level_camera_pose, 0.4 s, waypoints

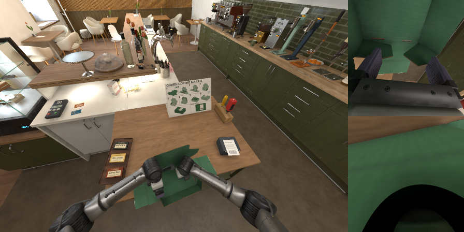R 60 799 208, 0 100 0, 94 0 34, 0. L -85 724 135, 7 98 -20, 34 -21 -92, 94. Base. Head -4 49. Camera 1714, 0 75 66, 100 0 0
R515700302500600500594500534000 L479681284507598480534479408094 B500500500 E500500

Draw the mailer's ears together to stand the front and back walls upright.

R515701302500600500594500534000 L479683284504599488534487407084
